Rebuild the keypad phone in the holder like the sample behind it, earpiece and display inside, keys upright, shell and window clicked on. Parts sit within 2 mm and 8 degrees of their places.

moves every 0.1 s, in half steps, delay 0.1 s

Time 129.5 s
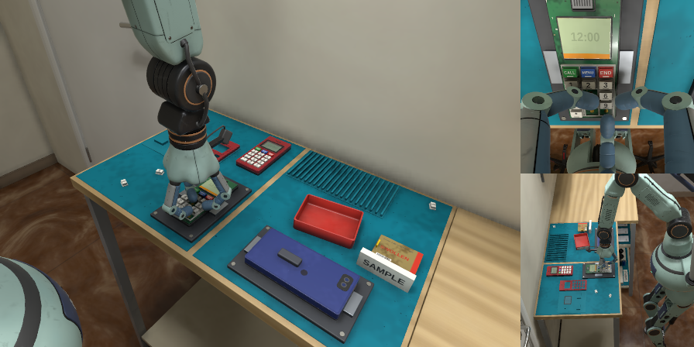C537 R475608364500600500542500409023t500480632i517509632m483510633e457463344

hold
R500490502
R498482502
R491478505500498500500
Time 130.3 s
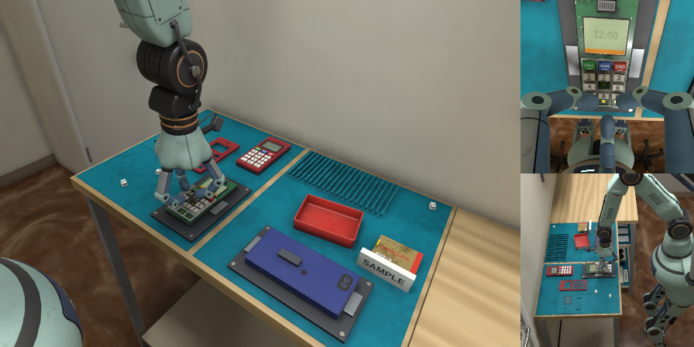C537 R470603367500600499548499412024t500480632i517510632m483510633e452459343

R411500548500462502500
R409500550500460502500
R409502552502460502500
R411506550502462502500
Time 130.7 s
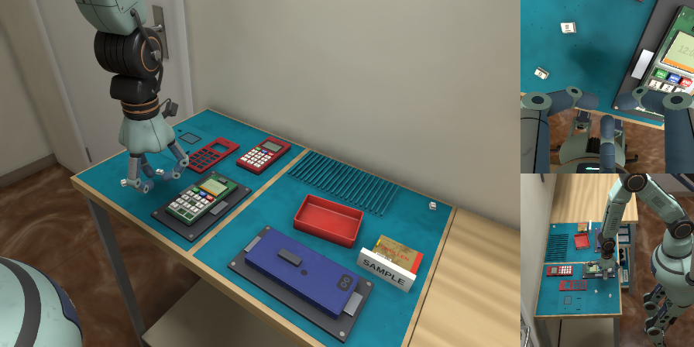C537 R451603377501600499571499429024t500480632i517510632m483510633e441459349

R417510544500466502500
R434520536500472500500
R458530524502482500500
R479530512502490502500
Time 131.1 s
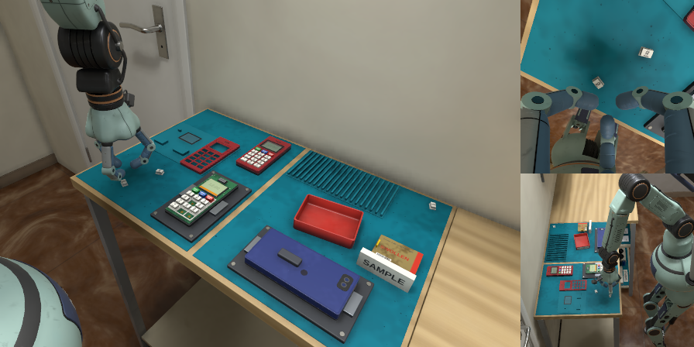C537 R434605387501600499586499450024t500480632i517510632m483510633e431462356

R494524503
R498514500
hold
hold
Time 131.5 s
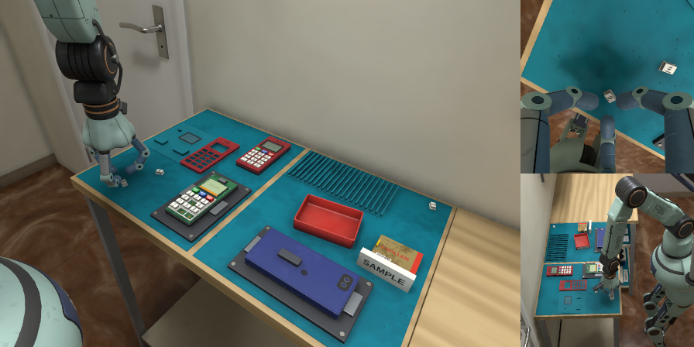C537 R431610388500600500589500453024t500480632i517510632m483510633e430466360

hold
R502508498
R502518498500498500500
R500520500
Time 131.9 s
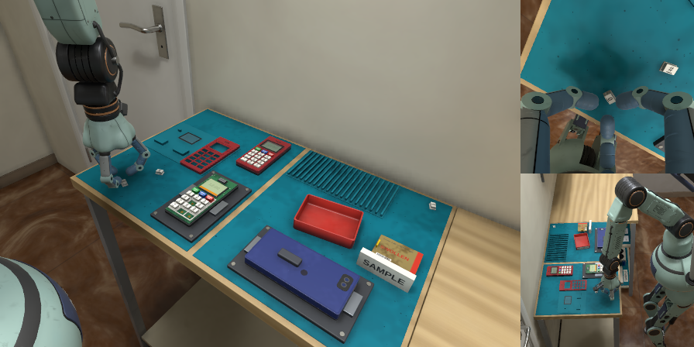C537 R431612388500600500589500454024t500480632i517510632m483510633e430466361

R500514500
R500510500
R500508500500498500500t500505500i496498500m504497500
hold
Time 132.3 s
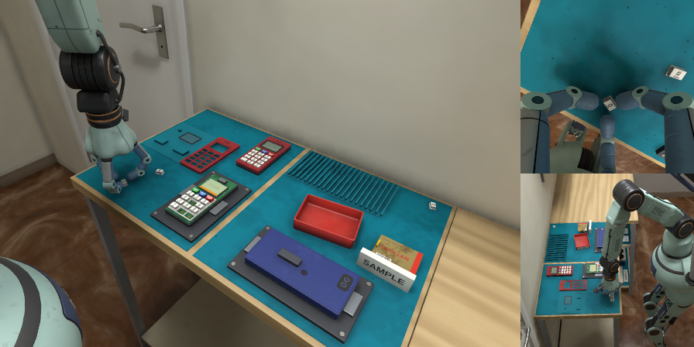C537 R431615388500600500589500454024t500480632i517510632m483510633e431469363

Rt500505500i496498500m504497500
R500500500t500504500i496498500m505498500
Rt500503500i496498500m505498500
Rt500504500i496498500m505498500
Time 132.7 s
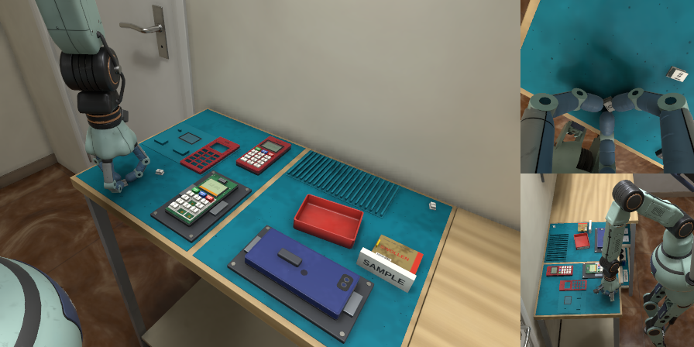C537 R431615388500600500589500455012t500486632i513507633m488507633e431470364

Rt500504501i499500500m500499500
Rt500500499i498499499m502499499
Rt500502498i495497496m506497496
hold
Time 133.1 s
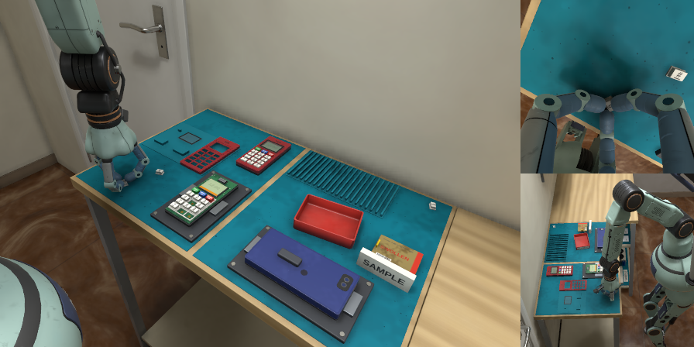C537 R431615388500600500589500455009t500489632i512507633m489506633e431469363

R500500500t500502498i494497496m506497495
R500492500t500503497m507497495
R502482500t500504497i493497496
R509468495500498500500t500505497i493496495m508497495
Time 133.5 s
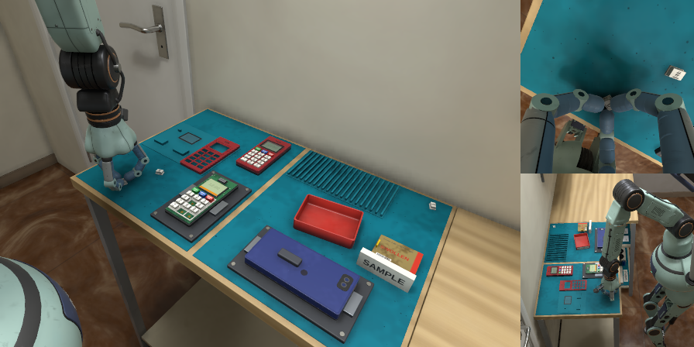C537 R431614388500600500589500455009t500487632i511506632m489506633e431469363

R517458486500494500500i492496495
R541458470500488500500t500506496i491495494m509496494
R564464458500482500500t500505497i493496495m508497495
R582476446500476500500t500504497i494496496m507497496
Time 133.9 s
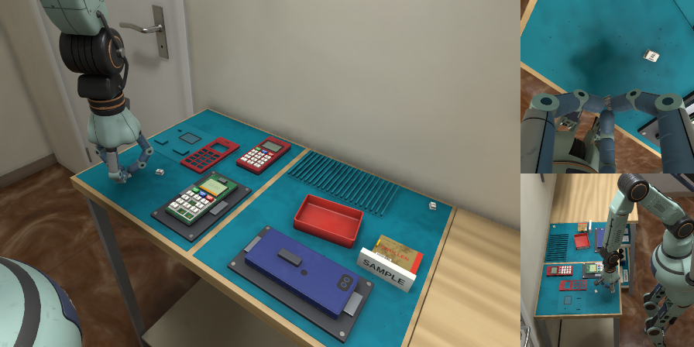C537 R438605383500600500592500461009t500487632i511506633m489506633e433462355

R590490436498474498500i493496495m507497495
R595496435498472498500t500505497i492496495m508496495
R590500438500472498500t500506496i491495494m509496494
R575508447500478498500
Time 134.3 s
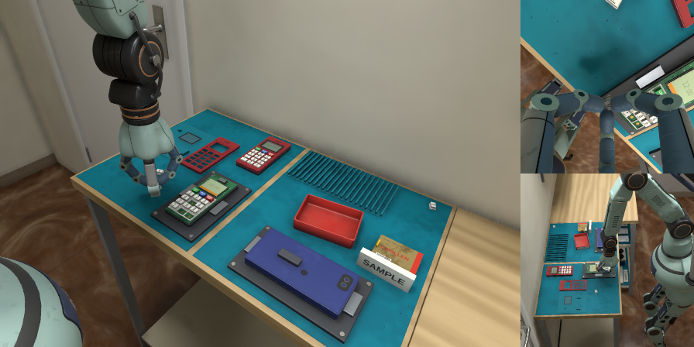C537 R457603370500600500598500480009t500487632i511506633m489506633e444458346

R556514459498484498500m509496493
R532518477498490500500
R513518493t500505496i492495494m508496494
R504510498t500504497i494496496m507497496
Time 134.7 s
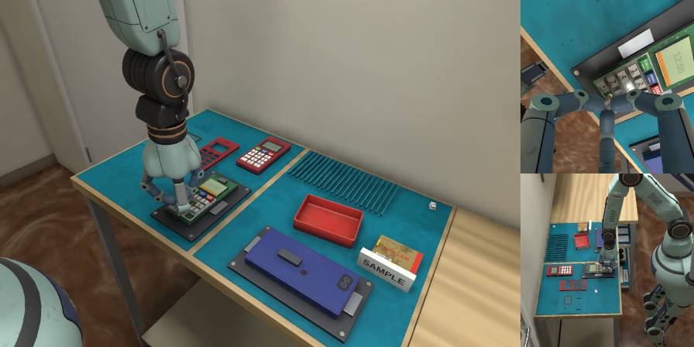C537 R467606363499600500600501490009t500487632i511506633m489506633e453460343

hold
R500500500
hold
hold
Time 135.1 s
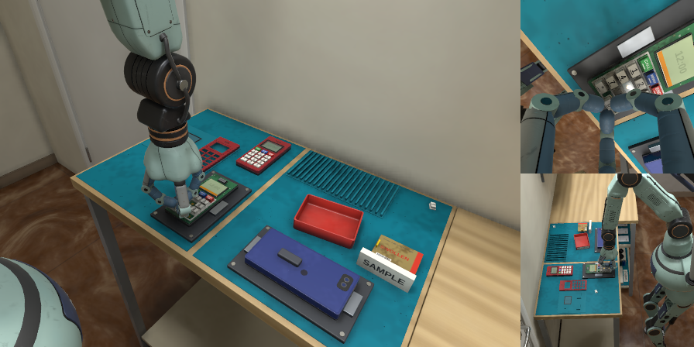C537 R467607363500600500600500490009t500487632i511506633m489506633e454461344

R500504500
R500508500
R500508500
R500506498
R500504498
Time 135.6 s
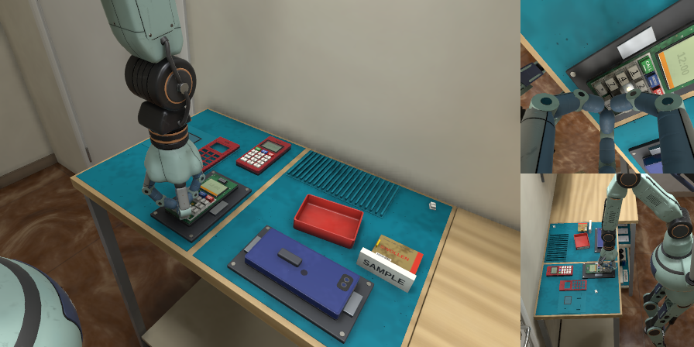C537 R467608363500600500600500490009t500487632i511506633m489506633e454462345

R500504500t500503498i495497497m505498497
Rt500501499i498499499m502499499
Rt500499500i501501500m499501500
Rt500496500i503502500m497502500
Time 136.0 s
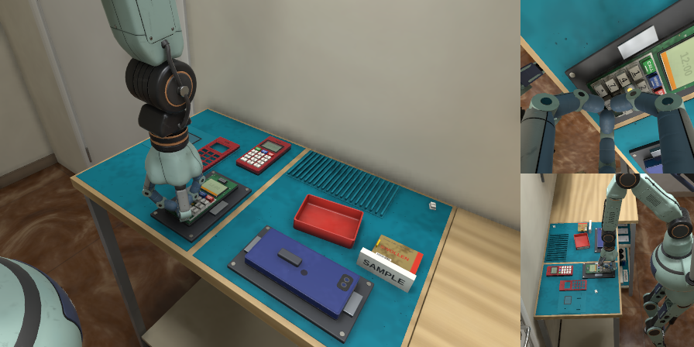C537 R468609362500600500600500490009t500487632i511506633m489506633e455462345

hold
Rm497502500
Rm498501500
hold
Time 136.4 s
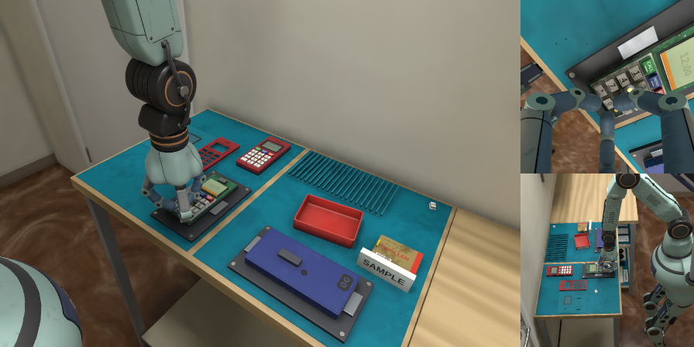C537 R468609363500600500600500490016t500484632i514508633m486508633e455462345

Rt500496501i503502500m496502500
R500494500
R500490500t500497500
Rm499501500
hold
